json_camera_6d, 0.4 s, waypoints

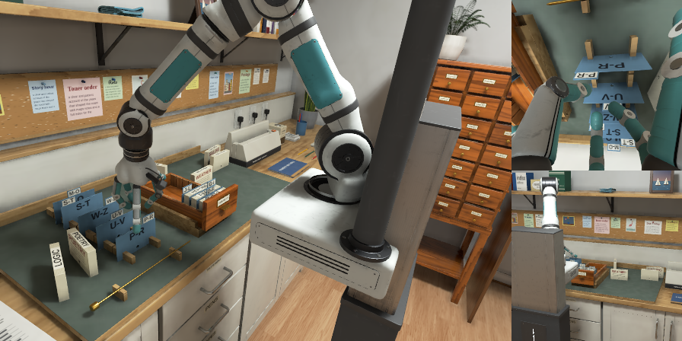R -321 86 876, -18 82 55, -98 -17 -6, 34, tips 0 -25 146, 112 -36 129, 15 20 147, -15 20 147, -111 -36 131. Base. Camera 1410, 10 -92 -39
{"arm": {"position": [-0.321, 0.086, 0.876], "rotation": [-0.045, 0.552, -0.832, -0.983, -0.172, -0.061], "gripper": 0.034, "thumb": [0.000, -0.025, 0.146], "index": [0.112, -0.036, 0.129], "middle": [0.015, 0.020, 0.147], "ring": [-0.015, 0.020, 0.147], "little": [-0.111, -0.036, 0.131]}, "base": [0.000, 0.000, 0.000]}

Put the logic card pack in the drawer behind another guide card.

{"arm": {"position": [-0.416, 0.148, 0.771], "rotation": [0.384, 0.539, -0.750, -0.914, 0.110, -0.390], "gripper": 0.034, "thumb": [0.000, -0.024, 0.147], "index": [0.112, -0.037, 0.130], "middle": [0.014, 0.020, 0.147], "ring": [-0.014, 0.020, 0.147], "little": [-0.113, -0.036, 0.129]}, "base": [0.000, 0.000, 0.000]}
